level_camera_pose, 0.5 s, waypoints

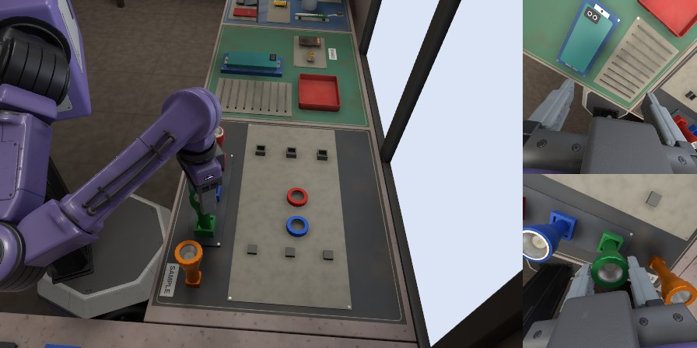R -89 603 462, 0 100 0, 50 0 -87, 48. L 5 491 1020, 0 100 0, 35 0 -94, 94. Base. Camera 722, 3 75 66, 100 -4 0
R478651366500600500550500413048 L501623505500600500535500406094 B500500500

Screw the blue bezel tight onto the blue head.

R478649366500600500551500414065
